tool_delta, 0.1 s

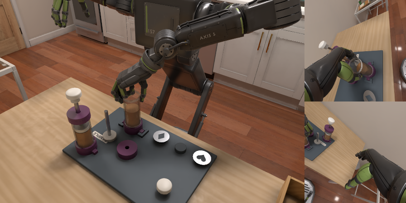R -278 292 872, 0 100 1, -54 1 -84, 96, tips 15 -12 123, 21 106 124, 4 106 125, -13 107 122, -28 104 102. L -69 466 626, -1 100 0, 100 1 -3, 48, tips 16 -15 125, 24 -78 126, 6 -78 125, -10 -41 58, -21 -41 53. Base. Camera 615, 0 61 79, 100 0 0

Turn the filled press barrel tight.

R500500500 L498500498501499532485t502468492i498517497m500516496r500500499l500499498 B500500500
